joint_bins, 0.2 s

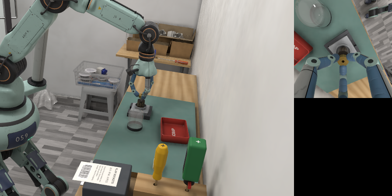R joints -28 20 81 -6 69 -111, 468 240 110, 1 0 -100, -77 64 0, 20, tips 0 -18 146, 16 8 146, -15 9 145. Torso joints 159. Base. Camera 980 -694 606, -42 80 -43, 85 51 12

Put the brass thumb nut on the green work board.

128 128 128 128 128 128 9 128 128 128 128 128 128 128 128 128 128 128 128 128
